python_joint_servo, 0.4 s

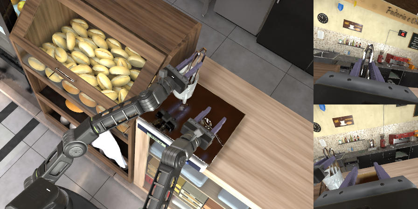R joints -46 -2 -24 79 127 -39 27, 635 -251 668, 97 -7 -24, -6 -100 6, 58. L joints -32 45 8 36 104 -29 49, 787 -58 671, 99 -17 2, -17 -99 0, 30. Torso joints 578. Camera -39 -377 1924, 41 23 -88, 60 -80 7
right.servo_j([-0.804, -0.043, -0.424, 1.376, 2.221, -0.683, 0.470])
right.gripper.move(0.058)
left.servo_j([-0.558, 0.794, 0.142, 0.631, 1.818, -0.510, 0.854])
left.gripper.move(0.030)
torso.move(0.578)

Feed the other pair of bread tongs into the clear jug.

left.servo_j([-0.558, 0.793, 0.141, 0.634, 1.817, -0.511, 0.854])
left.gripper.move(0.058)
